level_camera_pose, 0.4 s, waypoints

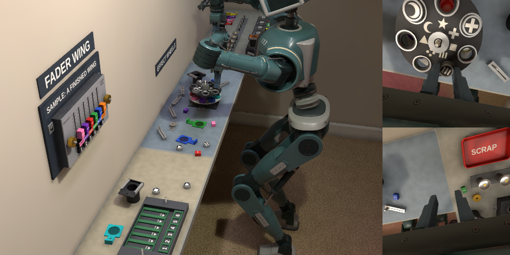R 119 867 2256, 1 100 0, 23 0 97, 32. L 109 945 1885, -4 100 -1, 24 2 97, 24. Base. Camera 1885, 0 53 85, 100 0 0
R530717814501600500523500597032 L527736721496600499524502597024 B500500500

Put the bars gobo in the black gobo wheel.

L527736721497600499524502597034
